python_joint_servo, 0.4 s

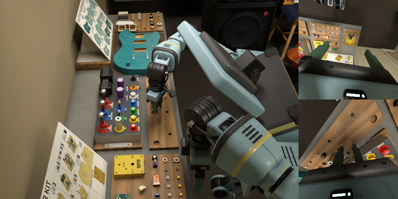R joints 129 52 -93 122 -85 90 -84, 435 -217 95, 0 0 -100, 44 90 0, 27. L joints 34 130 38 117 144 -99 46, 315 295 360, 0 0 -100, 0 100 0, 110. Torso joints 337. Base. Camera 404 811 1081, 5 -74 -67, -100 -5 -2
right.servo_j([2.252, 0.906, -1.615, 2.131, -1.475, 1.577, -1.468])
right.gripper.move(0.027)
left.servo_j([0.587, 2.260, 0.667, 2.049, 2.507, -1.724, 0.794])
left.gripper.move(0.110)
torso.move(0.337)
base.move(0.000, 0.000, 0.000)

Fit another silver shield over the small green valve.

right.servo_j([2.312, 0.729, -1.565, 1.769, -1.409, 1.672, -1.644])
right.gripper.move(0.017)
